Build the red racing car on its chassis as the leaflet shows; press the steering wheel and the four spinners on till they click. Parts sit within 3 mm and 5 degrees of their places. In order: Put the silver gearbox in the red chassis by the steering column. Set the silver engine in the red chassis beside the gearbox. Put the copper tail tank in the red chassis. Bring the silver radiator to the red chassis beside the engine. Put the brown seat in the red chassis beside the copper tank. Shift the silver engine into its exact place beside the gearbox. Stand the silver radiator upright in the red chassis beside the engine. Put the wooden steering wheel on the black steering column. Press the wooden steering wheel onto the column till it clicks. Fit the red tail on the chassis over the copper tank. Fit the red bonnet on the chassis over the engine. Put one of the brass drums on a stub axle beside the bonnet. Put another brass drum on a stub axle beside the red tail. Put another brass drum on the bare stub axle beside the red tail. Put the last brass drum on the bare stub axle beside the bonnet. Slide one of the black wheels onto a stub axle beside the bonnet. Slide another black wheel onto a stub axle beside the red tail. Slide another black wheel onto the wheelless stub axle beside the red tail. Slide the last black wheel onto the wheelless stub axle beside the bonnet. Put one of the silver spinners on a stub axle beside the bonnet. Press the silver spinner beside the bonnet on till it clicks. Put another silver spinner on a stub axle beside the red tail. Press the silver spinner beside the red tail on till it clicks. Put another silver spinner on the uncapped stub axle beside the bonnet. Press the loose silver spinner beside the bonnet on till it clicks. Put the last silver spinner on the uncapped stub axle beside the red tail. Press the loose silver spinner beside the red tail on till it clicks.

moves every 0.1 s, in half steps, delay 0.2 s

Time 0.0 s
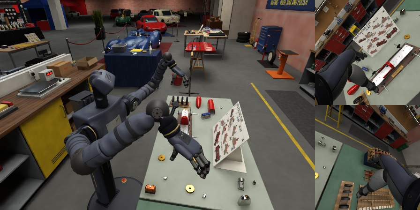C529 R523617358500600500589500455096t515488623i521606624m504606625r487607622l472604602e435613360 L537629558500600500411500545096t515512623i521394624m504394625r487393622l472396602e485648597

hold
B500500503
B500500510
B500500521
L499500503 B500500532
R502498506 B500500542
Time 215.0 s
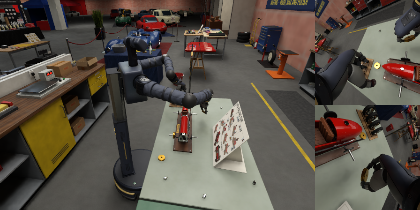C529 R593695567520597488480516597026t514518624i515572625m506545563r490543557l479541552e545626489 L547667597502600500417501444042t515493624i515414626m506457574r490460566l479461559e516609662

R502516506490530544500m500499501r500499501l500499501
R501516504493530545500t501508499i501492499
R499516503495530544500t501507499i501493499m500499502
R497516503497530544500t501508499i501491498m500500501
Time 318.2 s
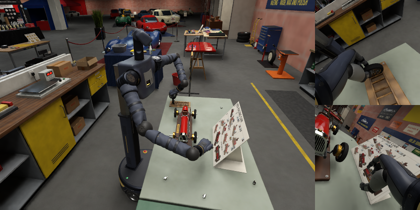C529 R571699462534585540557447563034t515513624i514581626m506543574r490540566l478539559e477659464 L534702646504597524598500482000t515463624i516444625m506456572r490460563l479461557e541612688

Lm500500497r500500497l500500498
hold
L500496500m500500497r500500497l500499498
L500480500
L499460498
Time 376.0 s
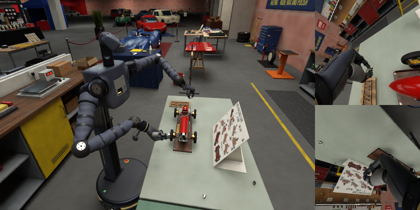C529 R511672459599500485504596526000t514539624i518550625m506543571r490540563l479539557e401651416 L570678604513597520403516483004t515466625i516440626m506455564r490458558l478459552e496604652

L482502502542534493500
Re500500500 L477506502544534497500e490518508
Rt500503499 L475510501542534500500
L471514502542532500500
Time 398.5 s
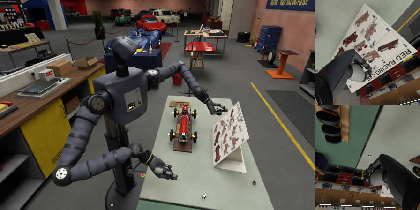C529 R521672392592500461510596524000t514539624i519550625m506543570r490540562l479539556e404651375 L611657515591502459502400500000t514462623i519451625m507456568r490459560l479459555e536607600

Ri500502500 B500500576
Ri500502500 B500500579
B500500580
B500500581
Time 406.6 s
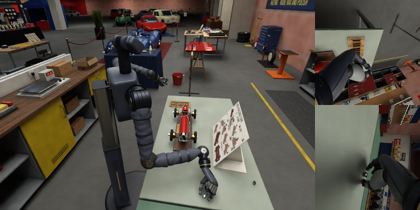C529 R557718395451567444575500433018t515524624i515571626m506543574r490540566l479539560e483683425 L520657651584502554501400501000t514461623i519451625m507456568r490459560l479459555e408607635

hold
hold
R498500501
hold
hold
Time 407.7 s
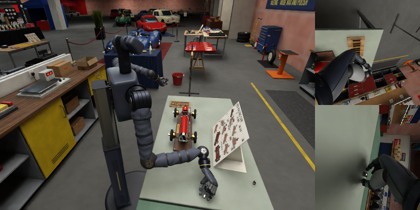C529 R557718395451567444575500434014t515526624i515567626m506543574r490540566l479539560e483683425 L520657651584502554501400501000t514461623i519451625m507456568r490459560l479459555e408607635

Rt500504500i501493499
Rt500504500i501493499
Rt500502500
R500500500t501504499i501495499m500500499l500500499
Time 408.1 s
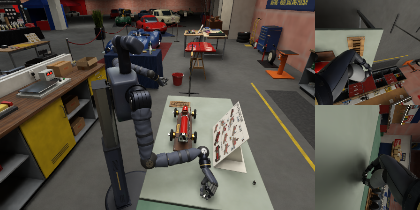C529 R557718395450567444575500434006t515531624i516560626m506543574r490540566l479539560e483683425 L520657651584502554501400501000t514461623i519451625m507456568r490459560l479459555e408607635

Rt501506498i501493498m500500497r500500497l500500497 Lt500497499
Rt501508498i501492498 Li500498500
Ri501491497m500500497r500500497 Li500498500
Rm500500497r500500497l500500498
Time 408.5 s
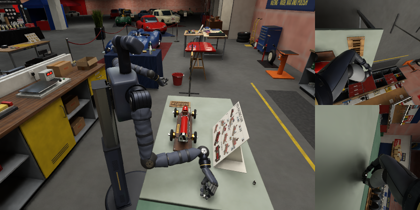C529 R557718395450567444575500434004t515531624i516558626m506543573r490540565l479539559e483683425 L520657651584502554501400501000t514461623i519451625m507456568r490459560l479459555e408607635

R501500502m500500497r500500497l501501498
Rm500500497l501501498
Rm500500497r500501498l500501498
Rt500507498i501494498m500500497
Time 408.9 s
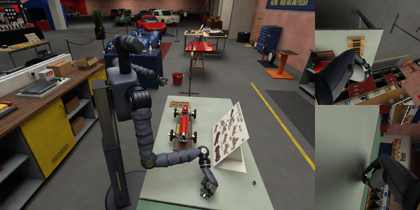C529 R557718395450567445575500434004t515531624i516557626m506544569r490540561l479540556e483683425 L520657651584502554501400501000t514462623i519451625m507456568r490459560l479459555e408607635

Rt500505499i501495499
Rm500501500e504492482
Rt501506499m500500501l500500501e509480454
Rr499500501e514472438
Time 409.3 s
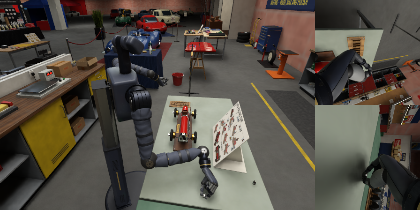C529 R557718395450567445575500434004t515531624i516558626m507544566r490541559l478541554e483683425 L520657651584502554501400501000t514462623i519451625m507456568r490459560l479459555e408607635

Re519466436
Re523464441
Re525462446
Re527460450
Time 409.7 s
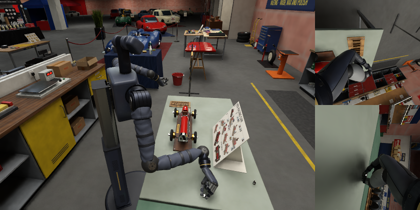C529 R557718395451567444575500434004t515531625i516558626m507544567r490541560l478541555e486678413 L520657651584502554501400501000t514462623i519451625m507456568r490459560l479459555e408607635

Rt500507498i501493498r500501499l501500499e530458453
Rt500508498i501492497m500500499e532458459
Ri501491497r500501498e533458463
Rt501508498m500501498l500500499e533456467
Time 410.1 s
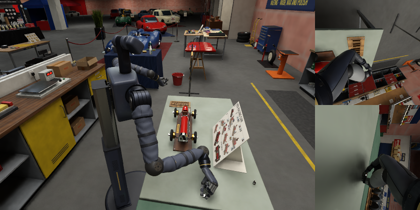C529 R557718395451567444575500434004t515532625i516558626m507544567r490541560l478541554e494667400 L520657651584502554501400501000t514462623i519451625m507456568r490459560l479459555e408607635

Rl500500499e534456471
R500500500r500501499l500500499e535458475
Re535458479
Re534458483
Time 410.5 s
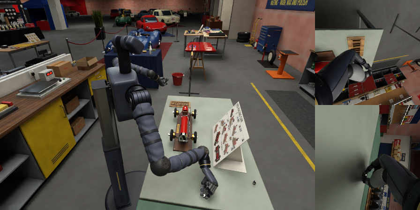C529 R557718395451567444575500434004t515532625i516557626m507545565r490542558l478541553e500659394 L520656651584501554501400501000t514462623i519451625m507456568r490459560l479459555e408607635

Re534460488
Re533462490
Re531464493
Re530466496
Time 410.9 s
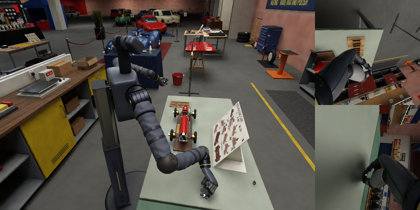C529 R557718395450567444575500434004t515532625i516558626m507545565r490543558l478541553e508650391 L520657651584502554501400501000t514462623i519451625m507456568r490459560l479459555e408607635

Re528468496
Re527470499
Re526472501
Re524472502
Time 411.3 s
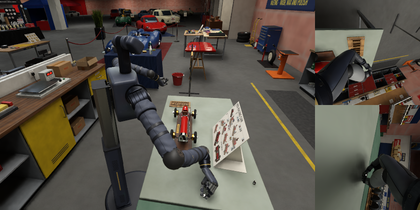C529 R557718395450567444575500434004t515532625i516557626m507545565r490543558l478541553e514643389 L520657651584502554501400501000t514462623i519451625m507456568r490459560l479459555e408607635

R500494500e522472501 L505502490498498501500
R501476502e513470495 L517506464493494505500
R505462513504492505500 L532510435486488509500
R511458532511480513500 L545514412479482512500
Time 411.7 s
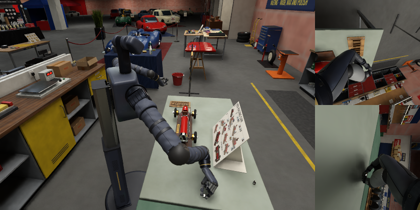C529 R557718395450567444575500434004t515532625i516557626m507545565r490543558l478541553e520636390 L520657651584502554501400502000t514462623i519451625m507456568r490459560l479459555e409607636

R514464550516470520500 L552516396473478514500
R510476564518462526500 L554516391469474515500
R505488573521458529500 L556516391465472515500e643510495
R499498575522458531500 L556516391460470512500
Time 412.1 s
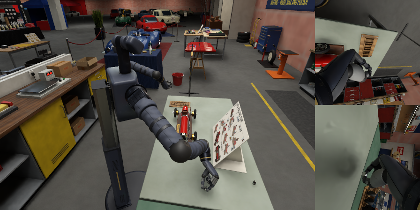C529 R559709402453567442583511445004t515532625i516557626m507545565r490543558l478541553e520631388 L529660633576518563508402517000t514462623i519451625m507456568r490459560l479459555e429610640

R494504577522458532500 L556516391457468511500t501496499
R488508579524460532500 L554516391457468509500
R489508581529462532500 L554516396456468507500
R488504585530464532500 L553516398455468504500t500496499
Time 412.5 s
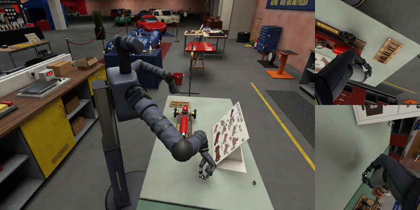C529 R559708418457565438590538478004t515532625i516557626m507545565r490543558l478541553e523632390 L540665609557544569510413547000t514462623i519451625m507456568r490459560l479459555e460613636

R494498589532466531500e522502520 L553516398455468499500
R505488596536470530500e526504525 L553518398454468497500
R517476600539474526500 L553518398456468495500
R530464602542476523500 L552518396456468490500e543532459
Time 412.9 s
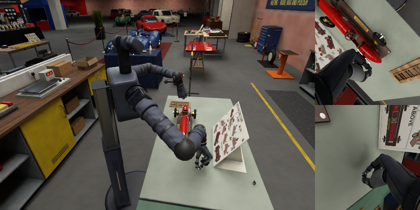C529 R557709437458569441579560514004t515532625i516557626m507545565r490543558l478541553e526633393 L552670585539569562497434575000t514461623i519450625m507456568r490459560l479459555e479619627

R543452601542480521500 L552518396457470488500
R548442598541484519500 L552520396461472486500
R551438594538486518500 L553522398465474485500
R551436590538486516500 L551520399469476484500
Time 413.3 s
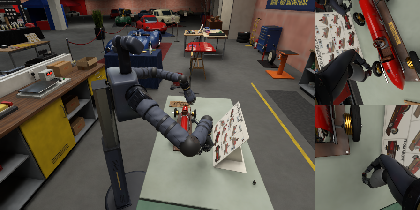C529 R563702460454576455561564546004t515532625i516557626m507545565r490543558l478541553e533635401 L563674561529585544474463589000t514461623i519450625m507456568r490459560l479459555e489626617

R547442589537484521500 L545518407473478484500
R542458587535480528500 L538516423481484488500
R531494576531478533500 L527512446488490490500
R513552548522480537500 L515506476
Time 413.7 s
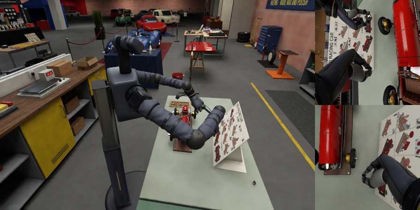C529 R573689481447580472545555570004t515532625i516557626m507545565r490543558l478541553e541637414 L574679538530591528454488588000t514461623i519450625m507456568r490459560l479459555e496636604

R495584523512484534500
R479578506506492523500
R476552498502498512500
R483524495
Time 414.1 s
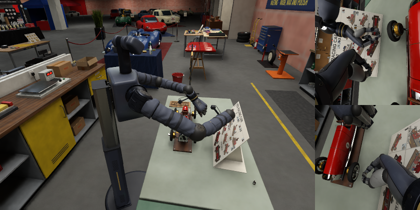C529 R576696493430568476519550585004t515532625i516557626m507545565r490543558l478541553e546643434 L578681530533591525450495586000t514461623i519450625m507456568r490459560l479459555e499639599

Li500499500
L500500500
hold
hold
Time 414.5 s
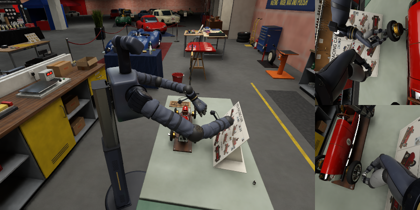C529 R573703493427564476515550585004t515532625i516557626m507545565r490543558l478541553e545647436 L578680530533591525450495586000t514461623i519450625m507456568r490459560l479459555e499639599

R494500502
R488502502499500498500 Li500498500
R488502502 Li500498500
R489500504 Li500498500
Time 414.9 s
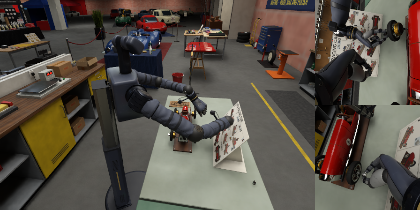C529 R572703493427564476516550585004t515532625i516557626m507545565r490543558l478541553e545647436 L578681530533591525450495586000t514461623i519450625m507456568r490459560l479459555e499639599

R491500503 Li500498500
R494502502 Li500498500
R494500500i501493498m500500499r500500499e500494494 Li500498500
R494500500 Li500498500
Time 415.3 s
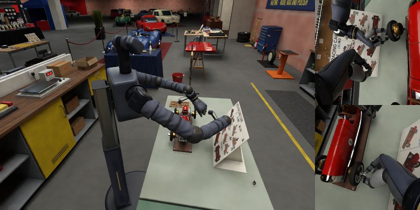C529 R570703494428565475516550585004t515532625i516557626m507545565r490543558l478541553e544647434 L578680530533591525450495586000t514461623i519450625m507456568r490459560l479459555e499639599

R494500500
R494500502 Lt501497499
hold
R498500501
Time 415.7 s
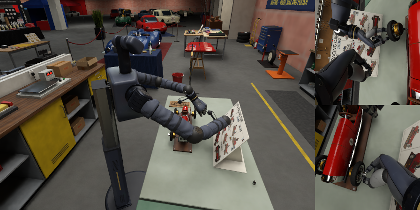C529 R569703494428565475516550585004t515532625i516558626m507545564r490542557l478541553e544647433 L578681530533591525450495586000t514461623i519450625m507456568r490459560l479459555e498639599

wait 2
Rt501507498i501494498
Rt500502499i500498499
Rt500499500i500501500 Li500498500
Rt500498500i500502500
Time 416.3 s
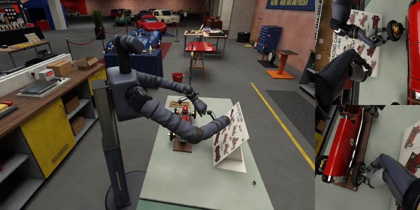C529 R568703494428565475516550585004t515532624i516558626m507545564r490542557l478541553e544647433 L578680530533591525450495586000t514461623i519450625m507456568r490459560l479459555e499639599

Rt500497500i499503500
Rt500496500i499504500
Rt500494500i499508500m500500502r500498503l500499502
Rt500498500m500497505r500497504l501498503
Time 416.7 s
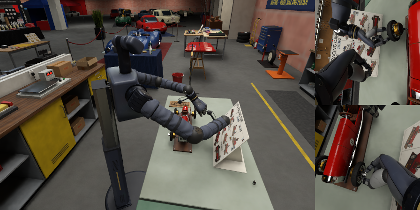C529 R568703494428565475516550585008t515529624i515560626m507545564r490542557l478541553e544647433 L578680530533591525450495586000t514461623i519450625m507456568r490459560l479459555e499639599

Ri500504499m500499504r500498507l501499505
hold
R502498499m500500502l500500503
R508498499m500500502r500500502
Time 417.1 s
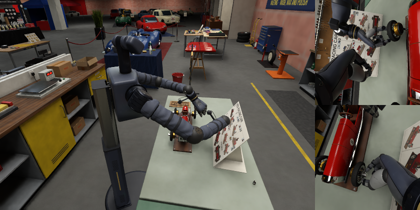C529 R568703494428565475516550585014t515526624i515567625m507543569r490540563l479539556e544647433 L578680530533591525450495586000t514461623i519450625m507456568r490459560l479459555e499639599

R516500496l500500502
R522500496m500500502
R524500496499498498500
R516500496m499500502
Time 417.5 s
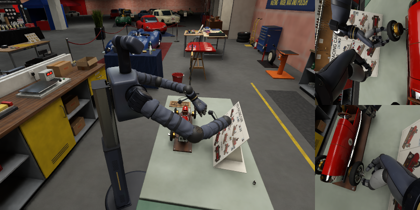C529 R571703494428564476516550585014t515526624i515567625m507543571r490540566l478539559e545646435 L578680530533591525450495586000t514461623i519450625m507456568r490459560l479459555e499639599

R504500499500500500500m499500502
Rm500500502
hold
Rt500505500i500497500m500501501
Ri500496500
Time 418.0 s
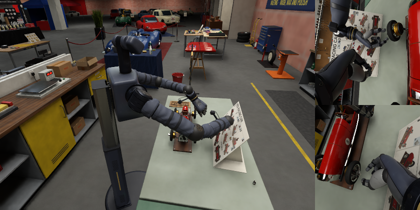C529 R573703493428565475516550585014t515526624i515568625m506543573r490540566l479539560e545646436 L578680530533591525450495586000t514461623i519450625m507456568r490459560l479459555e499639599

Rt500505500
Rt500505500i500496500
Rt500504500i500496500 Li500498500
Rt500505500i500496500
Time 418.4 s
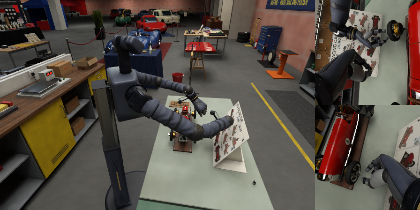C529 R573703493428565475516550585007t515532624i515564625m506544574r490540566l479539560e545646436 L578680530533591525450495586000t514461623i519450625m507456568r490459560l479459555e499639599

Rt500505500i500495500
Rt500505500i501496500
Rt500505500i501495500
Rt500505500i501495500
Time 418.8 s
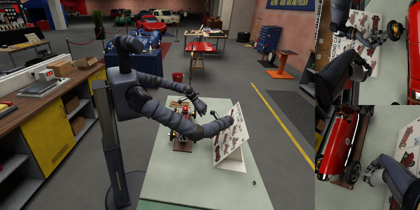C529 R573703493428565475516550585000t515537625i516559625m506544574r490540566l479539560e545646436 L578680530533591525450495586000t514461623i519450625m507456568r490459560l479459555e499639599

Rt500504500i500495500
Ri500495500
Rt500504499i500496499
Rt501510497i502491497m500500498r500501498l500500498
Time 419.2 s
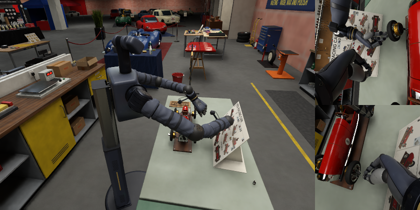C529 R573703493428565475516550585000t515541625i516554626m506544574r490540566l479539560e545646436 L578680530533591525450495586000t514461623i519450625m507456568r490459560l479459555e499639599

Rt500509497i501493497m500500497r500500497l501500497
Rt501506498i501495498m500500497r500500497
Rm500500497r500500497l501500498
Rt501505498m500500497l500500498
R496498501i501496499r500501498l500501498
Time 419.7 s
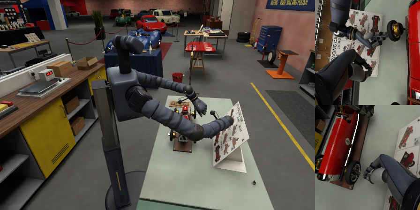C529 R573703493428565475516550585000t515543625i516553626m506544571r490540563l479539557e545646436 L578680530533591525450495586000t514461623i519450625m507456568r490459560l479459555e499639599

R492496501t500505498
R490496501
R490498501
R490498501t500504498
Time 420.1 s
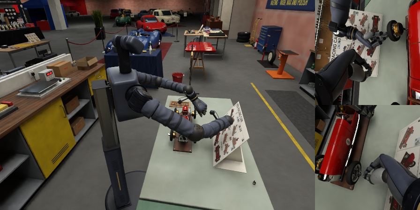C529 R573703493428565475516550585000t515543624i517554626m506544568r490541561l479540555e545646436 L578681530533591525450495586000t514461623i519450625m507456568r490459560l479459555e499639599

R489500500
R487502500
R487502500t501508498i501492497
R485502499500498500500t502512496i502488495m500500498r500501498l500500499
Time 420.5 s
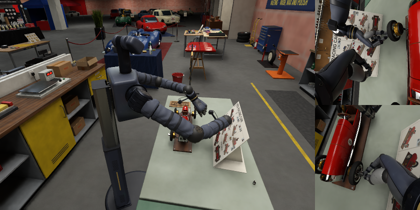C529 R571703494428565475516550585000t515543624i517554626m506544568r490541561l479540555e544646434 L578681530533591525450495586000t514461623i519450625m507456568r490459560l479459555e499639599

R481504500m500500497l500500498
R479504501r500501497 Lt500497499i500498500
R477504500t502509498i502490497m500500497l500501498
Rt502508498i501492497m500501499
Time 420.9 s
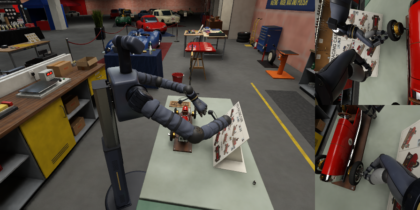C529 R570703494429566475516550585000t514543624i516553625m506544567r490541559l479541554e544647433 L578681530533591525450495586000t514461623i519450625m507456568r490459560l479459555e499639599

Rr499500500l501500500
Rm500500502r500500501
Rr500500502l500499501
Rl500500501
hold
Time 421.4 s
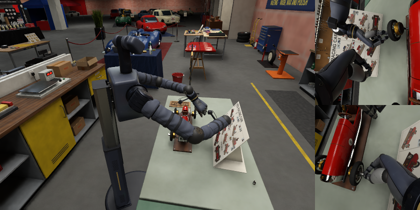C529 R570703494429566476517550585000t513544624i516554626m506544566r490542558l479541553e544647432 L579681530533591525450495586000t514461623i519450625m507456568r490459560l479459555e499639599

R478506499
R475506501
R472506499
R472508499
hold
R472506499m500500501
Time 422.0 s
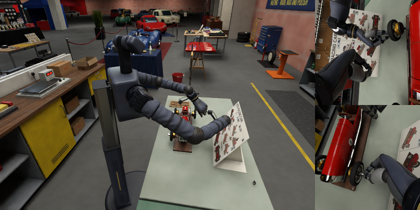C529 R570703494429566476517549585000t513544624i516554625m506544566r490542559l479541554e544647432 L579681530533591525450495586000t514461623i519450625m507456568r490459560l479459555e499639599

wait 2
R487504498
R501498497
R516486496
R524470496
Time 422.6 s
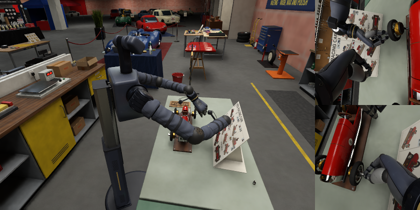C529 R570703494429566476516550585000t513544624i516554625m506544567r490542559l479541554e544647432 L579681530533591525450495586000t514461623i519450625m507456568r490459560l479459555e499639599

R520450497i502490497
R508440499t502509497i502489497m500500499r500500499
R502458499t502510496i502488496m500500498l500500499
Rt502511496i502487495m500500497r500501498
